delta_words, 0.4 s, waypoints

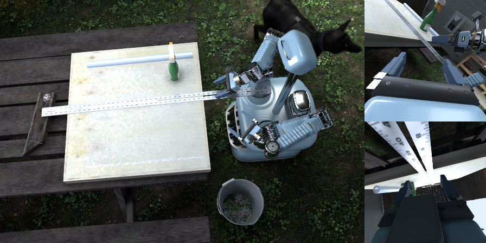R 105 1574 834, -77 64 -7, 4 -5 -100, 76. L 196 1589 660, -67 15 73, 64 -38 66, 94. Camera 2429, -5 92 39, 100 5 0

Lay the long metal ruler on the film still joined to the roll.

R right 3 down 3 near 4 tipaway 3 ccw 2 L right 0
